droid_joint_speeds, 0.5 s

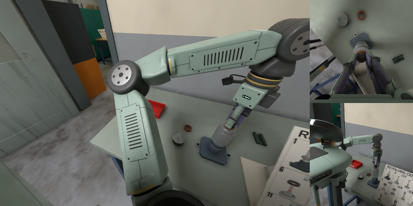R joints -49 118 59 111 52 104 -134, 568 -109 206, 0 0 -100, 86 -51 0, 24. Torso joints 599. Base. Camera 234 36 481, 71 33 -62, 42 -91 0

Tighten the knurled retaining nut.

[0.15, -0.21, -0.11, 0.01, 0.13, 0.20, 1.90, 0.89, 0.002, 0.000, 0.000, 0.000]
